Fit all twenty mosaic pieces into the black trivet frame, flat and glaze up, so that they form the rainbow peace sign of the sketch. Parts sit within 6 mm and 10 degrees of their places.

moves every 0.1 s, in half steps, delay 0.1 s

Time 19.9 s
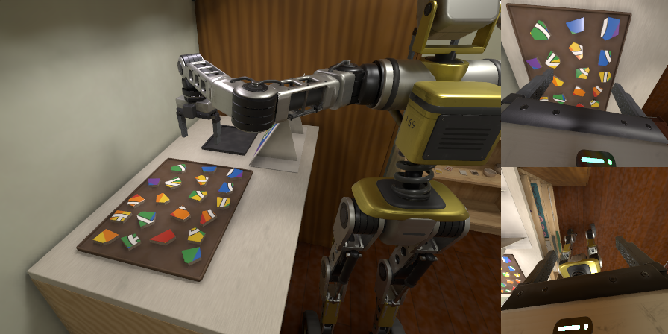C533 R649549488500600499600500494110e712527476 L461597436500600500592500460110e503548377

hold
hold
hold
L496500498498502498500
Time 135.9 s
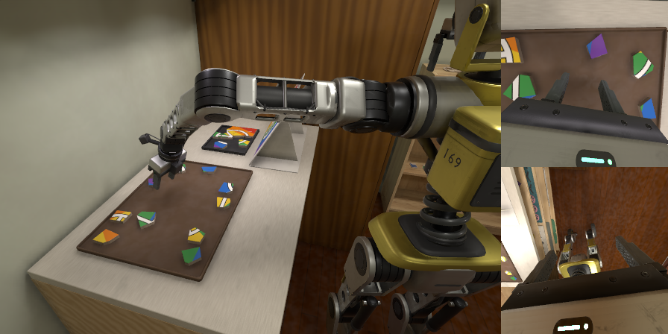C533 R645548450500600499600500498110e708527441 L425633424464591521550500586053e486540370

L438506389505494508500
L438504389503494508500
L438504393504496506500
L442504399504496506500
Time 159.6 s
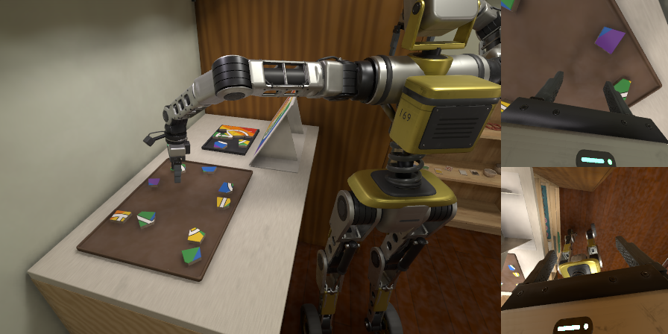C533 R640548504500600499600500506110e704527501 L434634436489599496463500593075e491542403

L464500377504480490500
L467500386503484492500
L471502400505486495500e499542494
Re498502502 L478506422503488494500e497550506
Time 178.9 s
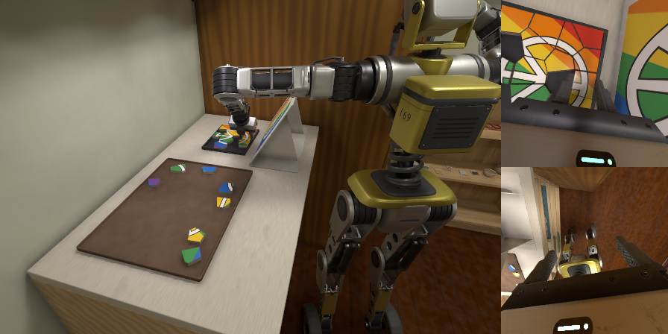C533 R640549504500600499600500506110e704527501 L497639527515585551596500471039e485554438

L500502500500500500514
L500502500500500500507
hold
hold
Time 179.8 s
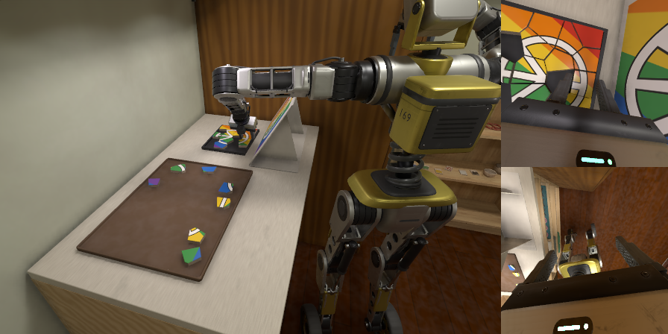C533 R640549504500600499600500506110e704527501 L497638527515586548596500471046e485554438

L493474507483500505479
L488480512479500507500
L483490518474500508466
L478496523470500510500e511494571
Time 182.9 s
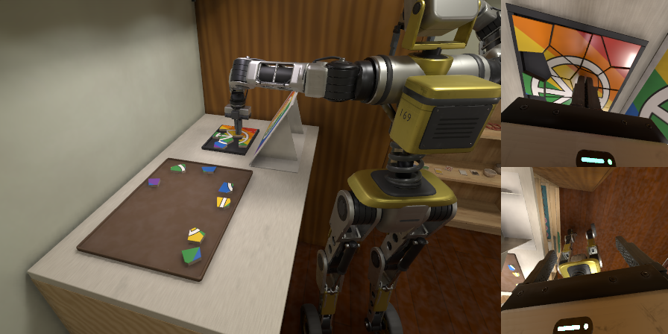C533 R640549504500600499600500506110e704527501 L486640536500600500596500471002e496555471

L500504502
L500500502
L500496500
L500486500
L500476500
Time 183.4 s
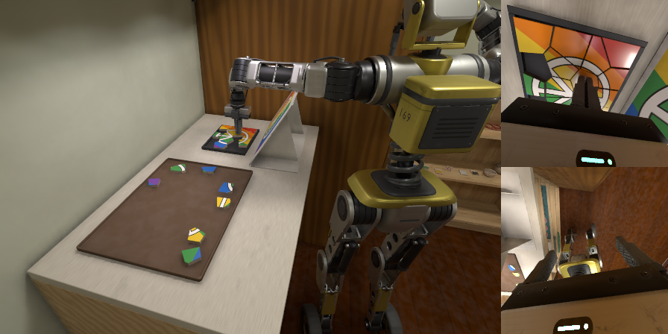C533 R640549505500600499600500506110e704527501 L486638537500600500596500471002e496555471

L500476500
L498482500
L500490500
hold
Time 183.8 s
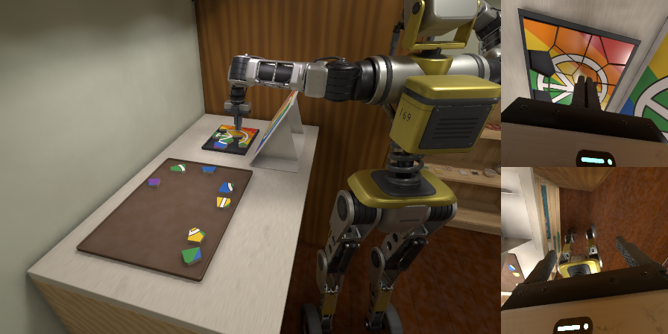C533 R640549504500600499600500506110e704527501 L486634537500600500596500471002e495553470

hold
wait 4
L499500496500498500510
L500500490500496500519
L498500473500490500500
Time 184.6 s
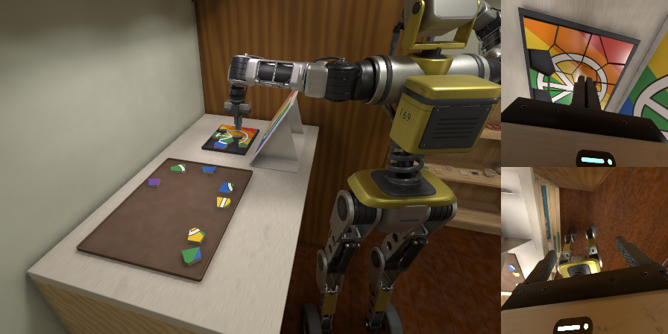C533 R640549504500600499600500506110e704527501 L486634536500600500596500472002e495553469

L497500453500482500528
L495498426500472500500
L495498404500464500516
L493500386500456500500
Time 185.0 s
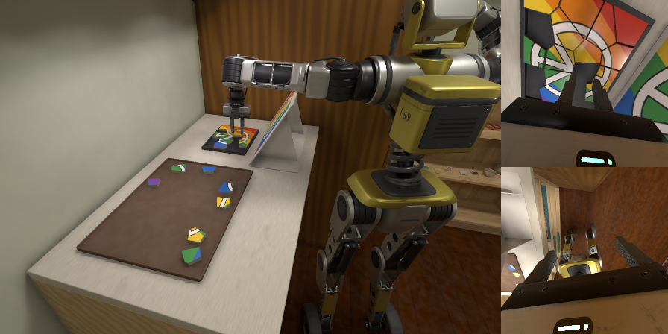C533 R640549505500600499600500506110e704527501 L485634520499600500600501492039e488551453

L493500375500452500509
L494500372500450498500
L494500372498450498509
L494500372498450500500e518518369
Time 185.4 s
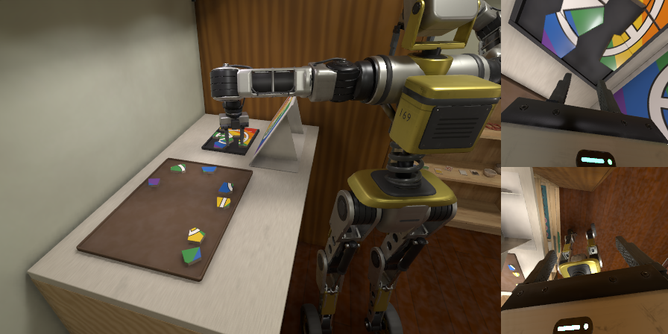C533 R640549504500600499600500506110e704527501 L483634492500600501595500530057e485553424

L494500372498450500500e531522365
L494500372500450498500
L492500369498450500500
L492500369498448500500e563498390
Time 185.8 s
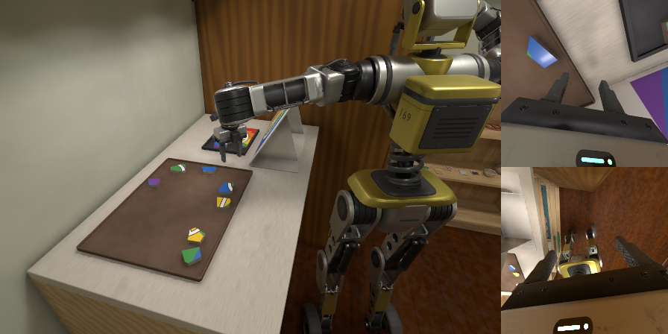C533 R640549504500600499600500506110e704527501 L482634463500600500577500564057e494556396

L492500371500450500500e575498396
L494502372500450500500e579484407
L495502374498452500500e567446433
L494500384498454498500e551424457
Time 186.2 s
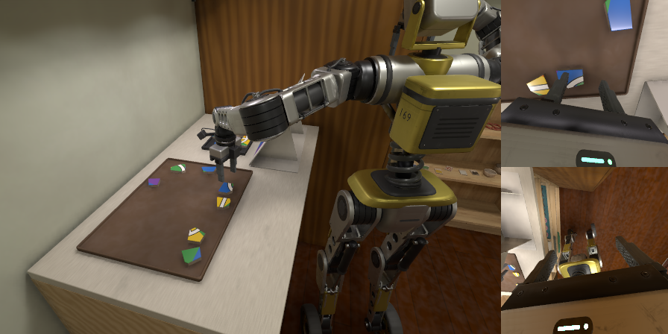C533 R640548504500600499600500506110e704527501 L480634435500600500547500588057e510550375

L492500396500460500500e540422476
L494504420500470500500e526440490
L497508443498478500500e512458498
L497510467498486500500e499478506
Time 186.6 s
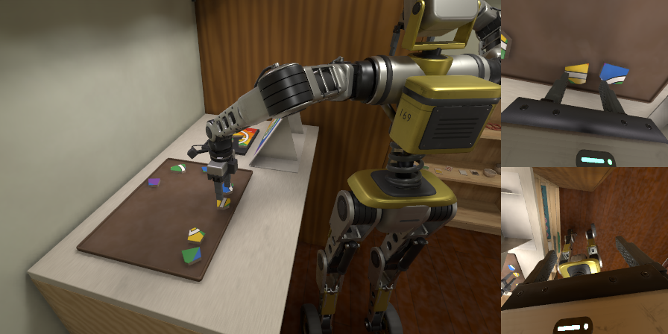C533 R640548504500600499600500506110e704527501 L479635416500600500524500597057e517537372

L498510484500494500500e497486506
hold
hold
hold
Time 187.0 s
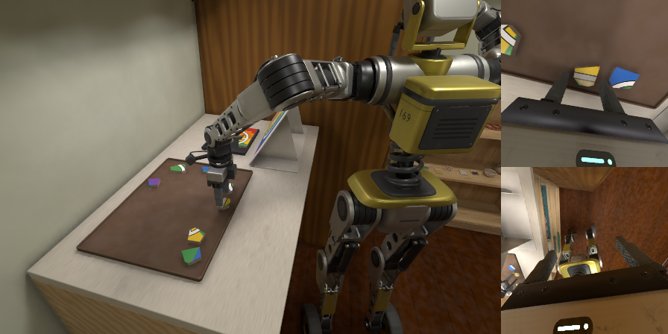C533 R640549504500600499600500506110e704527501 L479636414500600500521500598057e516535373

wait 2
L500502502e493492507
L500504502500498500500e488488512
L500510502e488494510
L502514502e486496512
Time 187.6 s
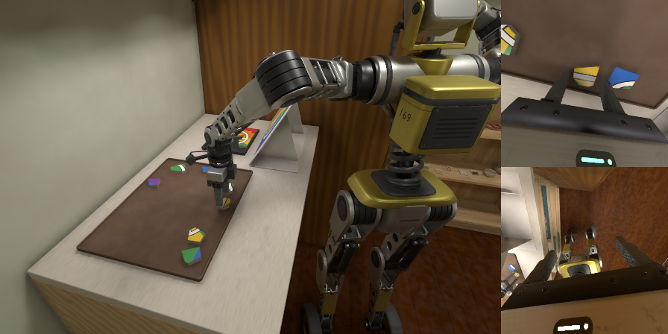C533 R640549504500600499600500506110e704527501 L478637414500600500520500598057e514534375

L500516502e483496516
L500518500e483496516
L500514498e486496514
L500508500e488494512
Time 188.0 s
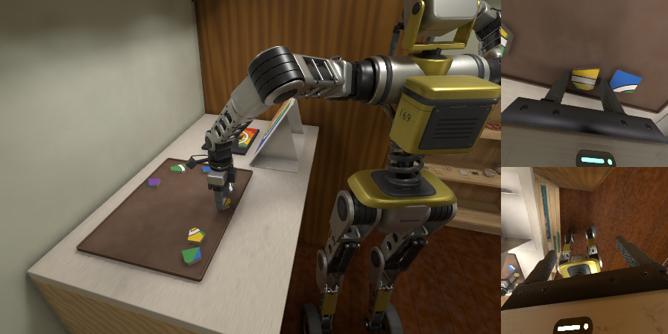C533 R640549505500600499600500506110e704527501 L479641415500600500520500598057e511533378

L500504500
hold
hold
L500500500500500500479
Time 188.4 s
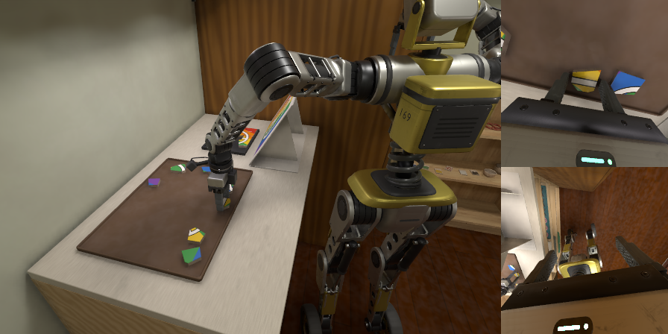C533 R640549504500600499600500506110e704527501 L479641415500600500520500598057e510532379

hold
hold
hold
L500498500
L500490500
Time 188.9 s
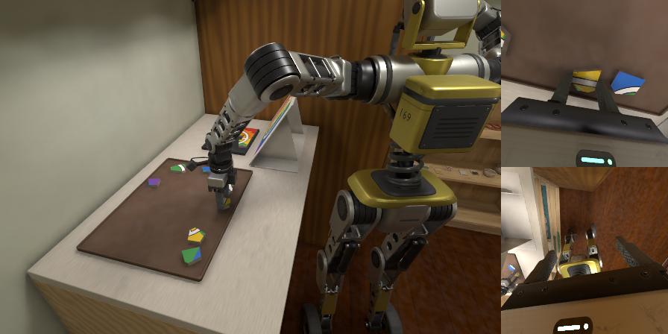C533 R640549504500600499600500506110e704527501 L479641415500600500520500598044e510532379

L500482500e501478508
L500474500e500466514
L500472502e502464514
L500482500e500478510
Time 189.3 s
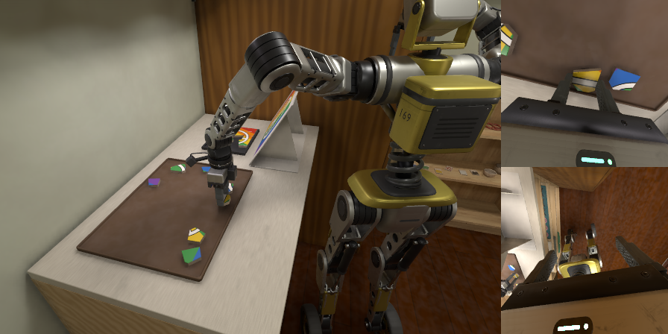C533 R640549505500600499600500506110e704527501 L478636415500600500520500598044e511526381

Le499494504
L500498500
hold
hold
L499500504500502500500
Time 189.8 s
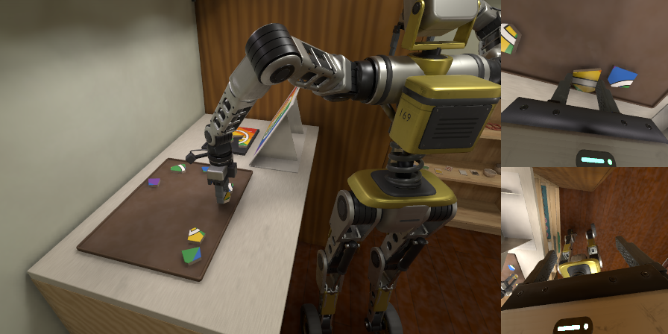C533 R640549504500600499600500506110e704527501 L479635415500600500520500598044e511525381

L500500510500504500500e490492515
L502498529500512500500e477486531
L503498549500520500500
L505498576500532500500
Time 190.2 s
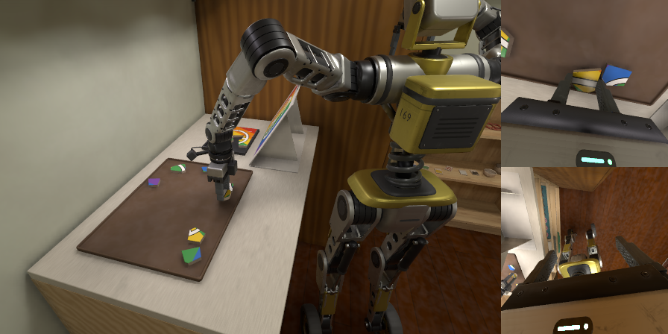C533 R640549504500600499600500506110e704527501 L479635421500600500529500596044e507523386

L505498600500542500500
L506496618498550500500e451528553
L506496628500554500500e451540555
L506498632502556500500e452546561
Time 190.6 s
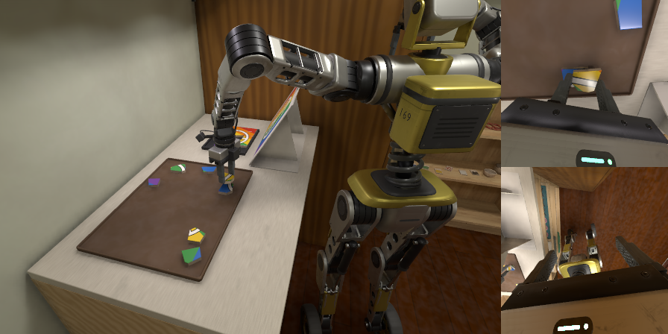C533 R640549505500600499600500506110e704527501 L480634446500600500562500579044e497528398

L506498634502556500500e453552570
L506498634500558500500e458556578
L505498636500558500500e463562585
L508498635500556500500e470570587
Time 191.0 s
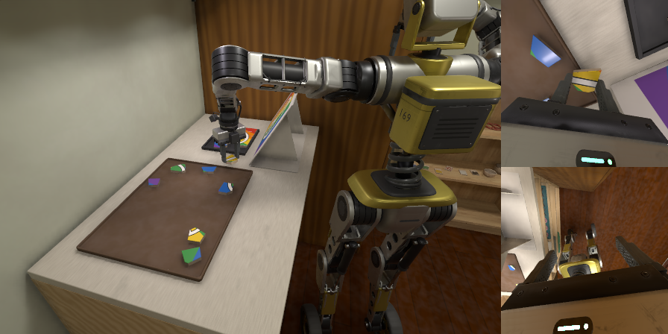C533 R640549504500600499600500506110e704527501 L482634476500600499590500544044e487541415

L506498634502556500500
L506500634502556500500
L508500633502556500500
L507500623502552502500
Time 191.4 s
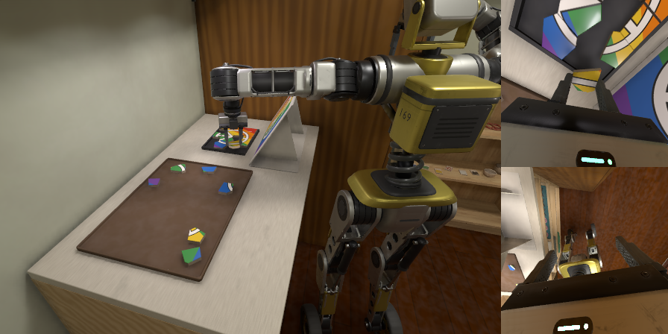C533 R640549504500600499600500506110e704527501 L484634506501600500600499502044e485555438

L506502608500546502500
L503506583500536500500
L501510559502524500500
L499512534502514502500
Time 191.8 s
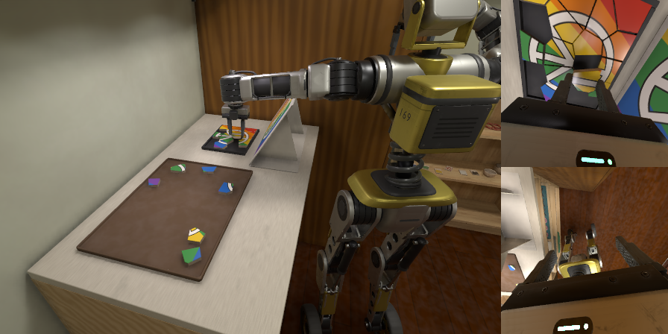C533 R640549505500600499600500506110e704527501 L485635525501600500597499474044e490563455

L500510514
L499506504502502500500
hold
L500500500500500500500
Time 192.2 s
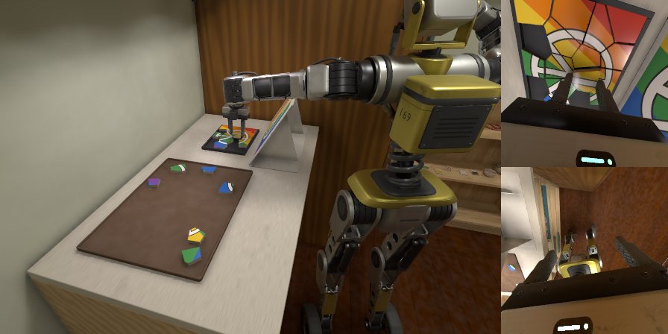C533 R640549504500600499600500506110e704527501 L485637527500600500596500471044e491564457

L500500500
hold
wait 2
L502504500
L502510500
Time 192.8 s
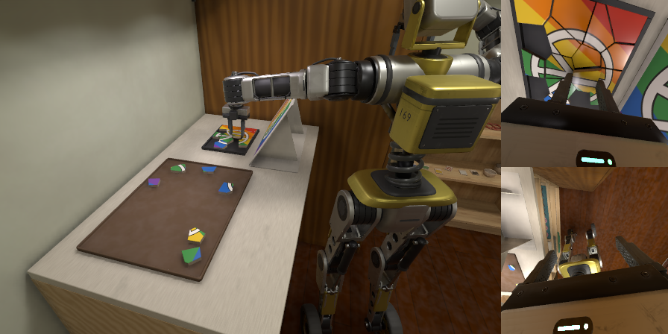C533 R640549504500600499600500506110e704527501 L485637527500600500596500471044e491564458

L502514500
L500514500
L500510500
hold
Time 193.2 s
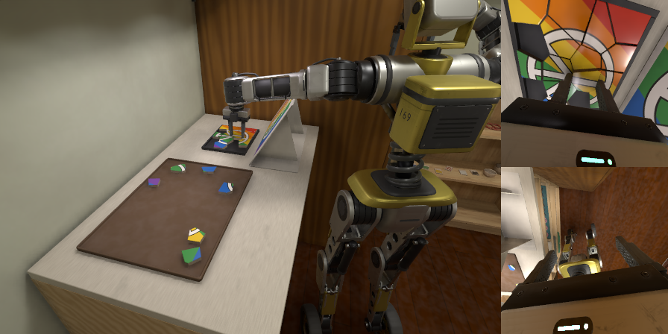C533 R640549504500600499600500506110e704527501 L485640527500600500596500471044e491565458

hold
L500500500
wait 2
L500500500500500500514
L500500500500500500507
hold
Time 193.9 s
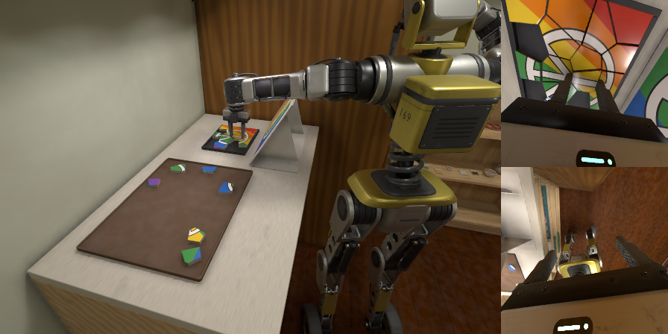C533 R640549504500600499600500506110e704527501 L485640527500600500596500471058e491565458

hold
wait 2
L501494496500498500500
L499484492500494500500
L495476477502484498500
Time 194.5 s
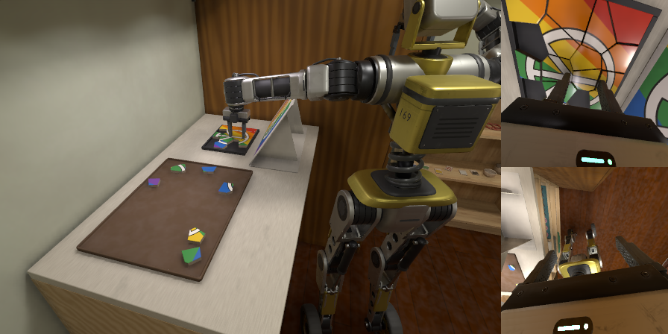C533 R640549505500600499600500506110e704527501 L485639527500600500596500472051e490565457

L493474456504470499504
L491482430504452501500
L488490409504438499500
L484494392506428499500
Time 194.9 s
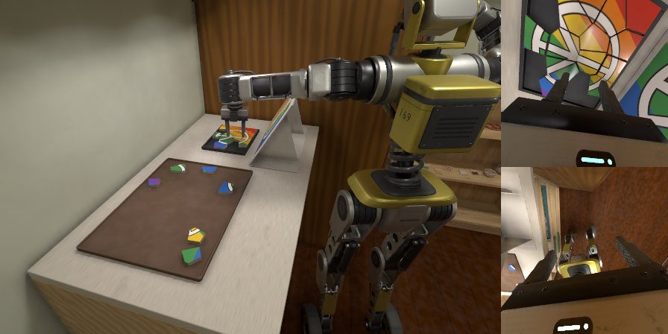C533 R640549504500600499600500506110e704527501 L483634515499600503600501501055e486558441

L482498382506420501500
L483500376506414503500
L481500376506414503500e515436405
L481498376505414505500
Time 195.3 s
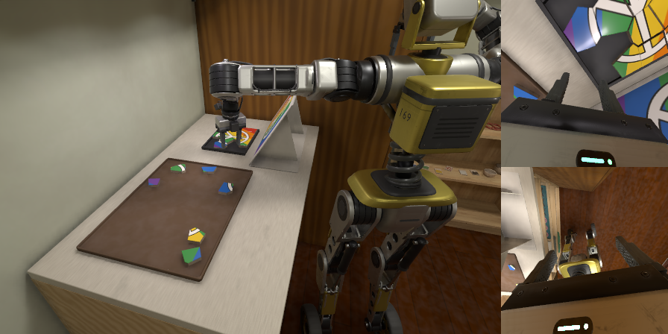C533 R640549504500600499600500506110e704527501 L479634488495600507581500559055e486543419

L481498376505414507500
L481500374503414507500
L481500374503414509505e536454437
L479500373501414508500e537462443
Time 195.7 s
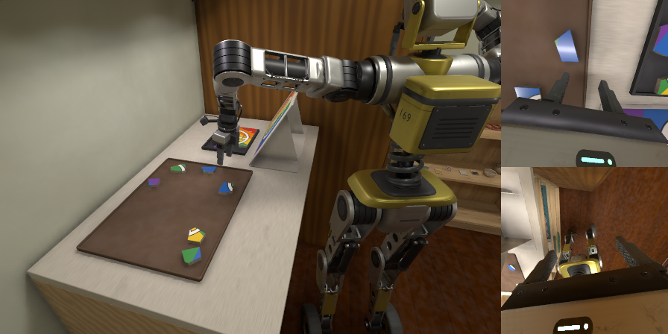C533 R640549504500600499600500506110e704527501 L475634460486599504527500596055e493531403

L481498374501416508497e538468449
L481498372496416510500e535472457
L481500374495414509500e532478460
L481500374495414507500
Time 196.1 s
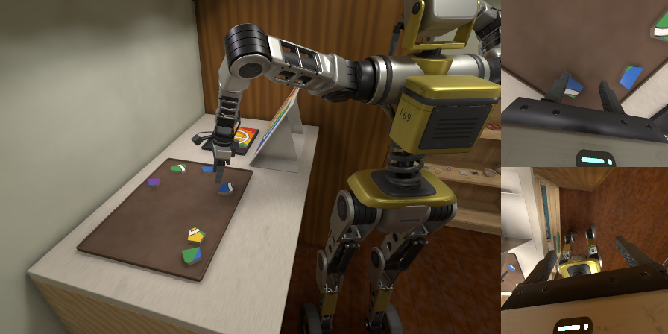C533 R640548504500600499600500506110e704527501 L470633432480598492463500593057e501525393

L483498372495414505500
L485498372493416505500
L485500374493418505500e518502476
L485500384493422503500e514510478
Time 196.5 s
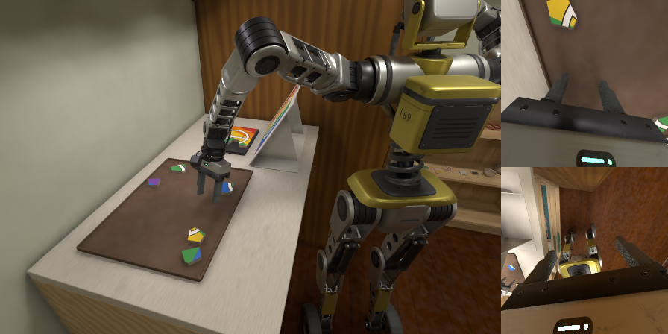C533 R640549504500600499600500506110e704527501 L466633404486596476414500551057e507523387

L487500399494432501500e509514483
L492502422496448501500
L494506444496462499500
L497510469496478499500
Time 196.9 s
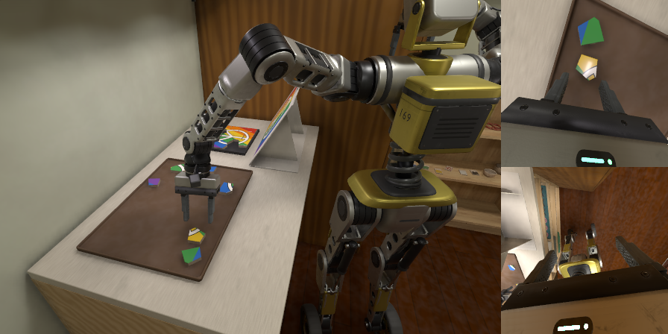C533 R640549504500600499600500506110e704527501 L464634383498595469400500505057e508526384

L498510488498492500500
L499504494498498500500
hold
hold
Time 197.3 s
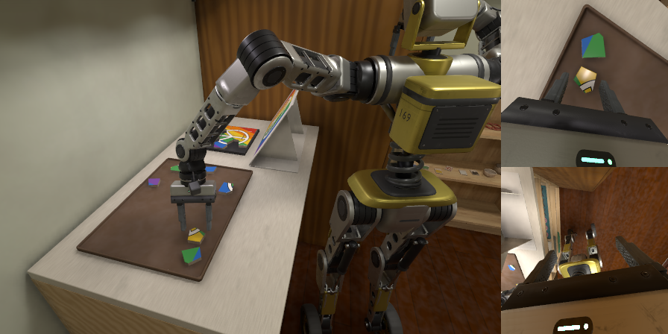C533 R640549504500600499600500506110e704527501 L464635380501595467400500498057e507527384

hold
hold
L498502502
L497506504
L497510504
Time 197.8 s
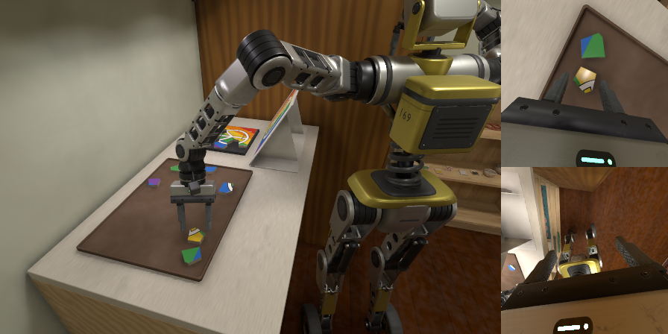C533 R640549504500600499600500506110e704527501 L463636380501594467400500498057e506528385

L498514502
L500520500
L500522498
L500516500
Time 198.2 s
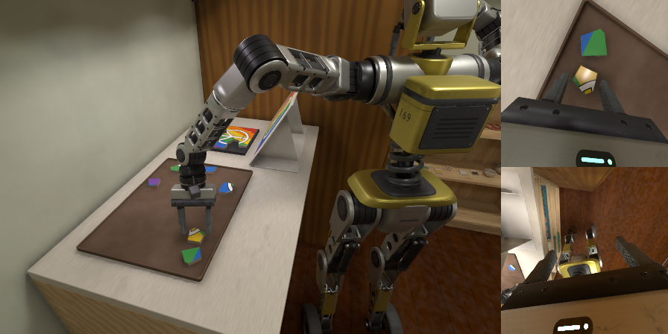C533 R640549504500600499600500506110e704527501 L463640381501594467400500498057e504530386

L500510500
hold
hold
L500500500500498502479
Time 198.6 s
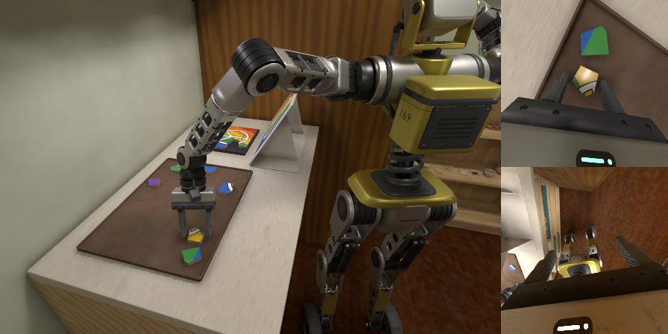C533 R640549504500600499600500506110e704527501 L463641381501594467400500498057e504531386

hold
L500500500500500500500
hold
L500498500
L500490500
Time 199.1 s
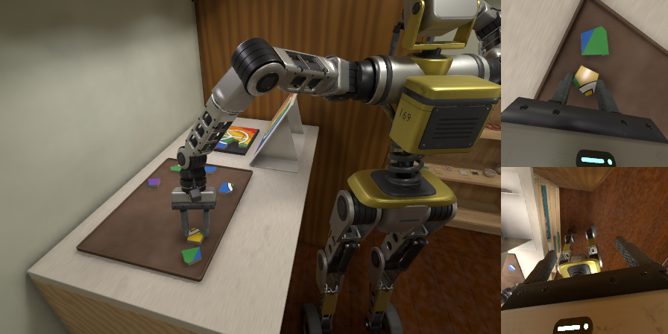C533 R640549504500600499600500506110e704527501 L463641381501594467400500498044e504531386

L500480500500500500490
L500474500
L500472500e516486488
L500482500e512492490
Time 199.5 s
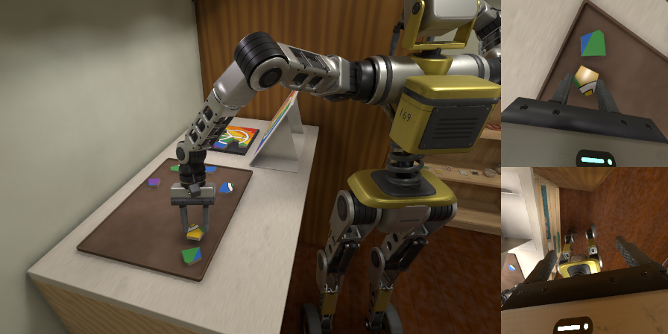C533 R640549505500600499600500506110e704527501 L463636381501594467400500498043e506528385

Le505498497
L500500500
hold
hold
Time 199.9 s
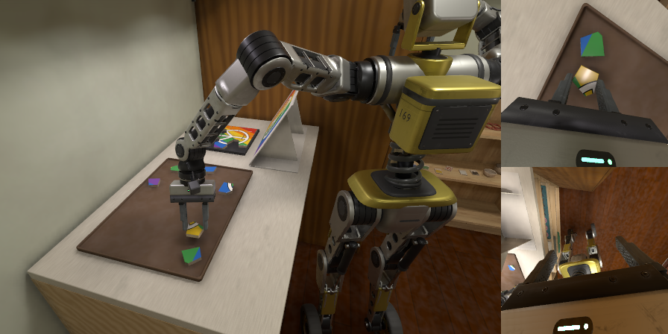C533 R640549504500600499600500506110e704527501 L463635381501595467400500498043e507528384

hold
L501500504500502500500
L500500510500506500500
L500500526500514500500
L499498546500524500500
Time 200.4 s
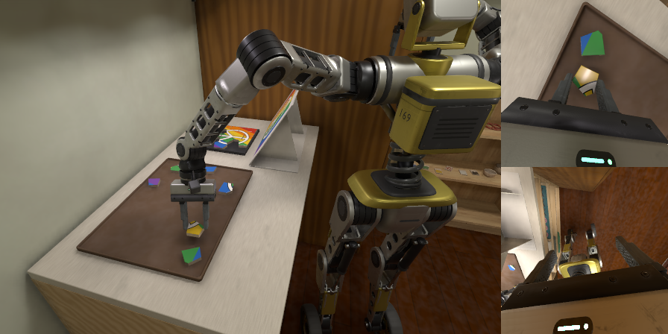C533 R640549504500600499600500506110e704527501 L463635382499594467400500501043e506527385

L499498571500540500500
L498498593500552500500e484492524
L497498611500560500500e480498525
L499498621500566498500e477500529
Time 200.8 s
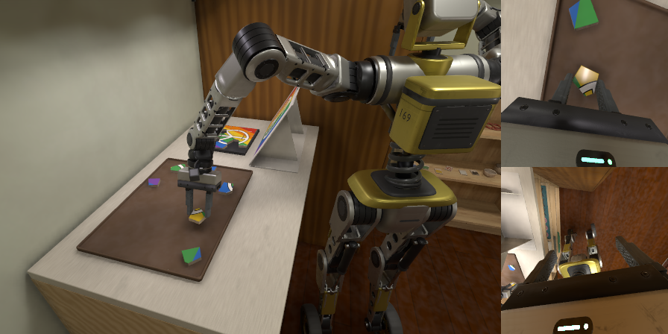C533 R640549504500600499600500506110e704527501 L463635400489594469406500534043e503525391

L499498627500570498500e475506533
L499498627502570500500e475514533
L499498627502568500500
L501498628500568500500
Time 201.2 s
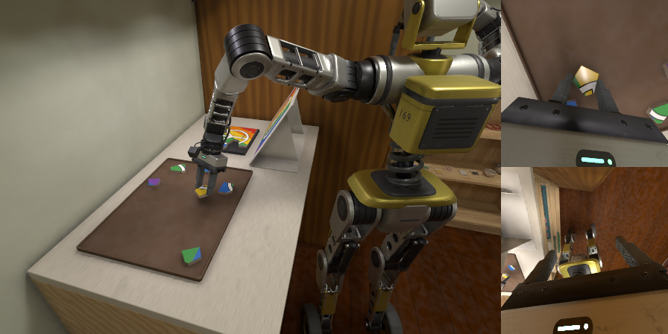C533 R640549505500600499600500506110e704527501 L463634428475595479436500577043e497528398

L501498628500570500500
L501498628502570500500
L499498627502570500500
L500500630500570500500
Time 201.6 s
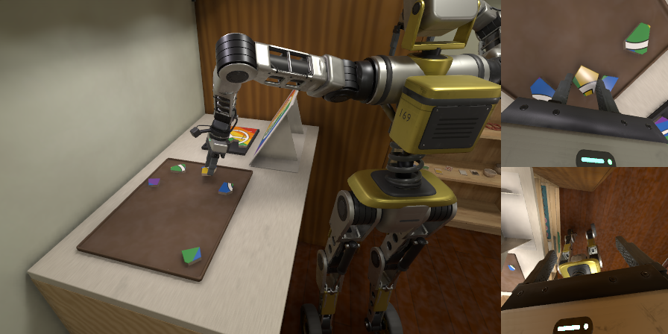C533 R640549504500600499600500506110e704527501 L463634457468595495485500599043e491534408

L500500630500568500500
L503500628502568500500
L503498628502570500500
L503498628502570500500
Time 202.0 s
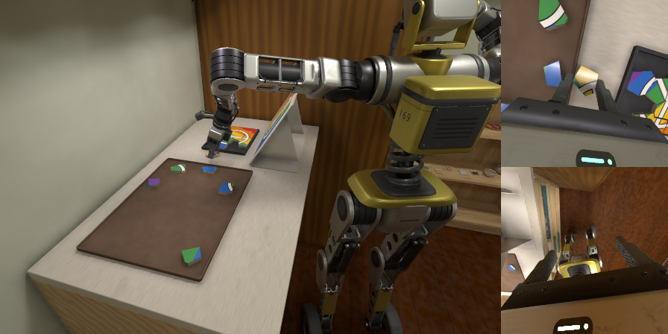C533 R640549504500600499600500506110e704527501 L464634485470595512538500593043e486543420

L503500628502570500500
L503500628502570502500
L503498628500570502500
L503498624500570500500e509550588
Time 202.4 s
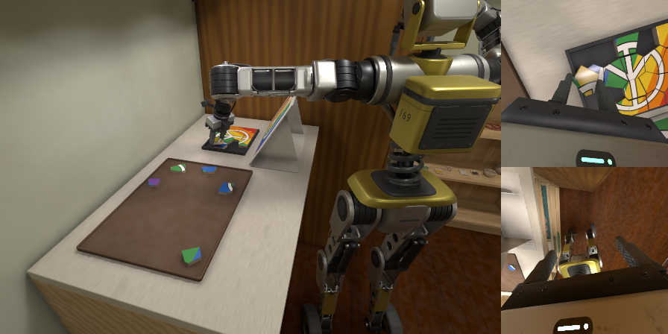C533 R640549504500600499600500506110e704527501 L464634514481595526580500560043e485556436

L504500616502564500500
L502500604502556502500
L502506577500544502500
L502510555500532500500
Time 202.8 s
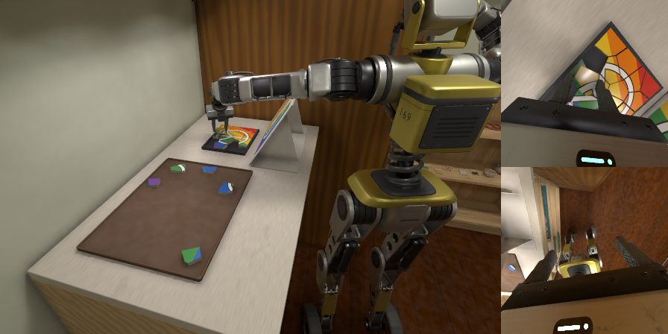C533 R640549505500600499600500506110e704527501 L466634538495595532598500518043e490565456

L499512530500518500500
L500510514502508502500
hold
L500502500
